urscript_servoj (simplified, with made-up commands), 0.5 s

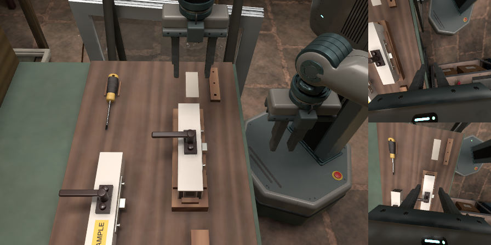R joints 116 15 -103 87 -64 86 7, 609 -15 244, 0 0 -100, -88 48 0, 61. L joints 112 47 -103 122 -75 85 -46, 501 217 165, 0 0 -100, -88 48 0, 30. Torso joints 637. Base. Camera 905 454 790, -30 -51 -80, -87 49 2
right: servoj([2.0311, 0.2563, -1.7967, 1.5137, -1.1232, 1.5069, 0.1188])
right: rq_move(134)
left: servoj([1.9585, 0.8123, -1.7937, 2.1264, -1.3158, 1.4864, -0.7969])
left: rq_move(196)
set_torso([0.637])
set_base([0.000, 0.000, 0.0000])

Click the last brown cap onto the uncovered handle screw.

halt
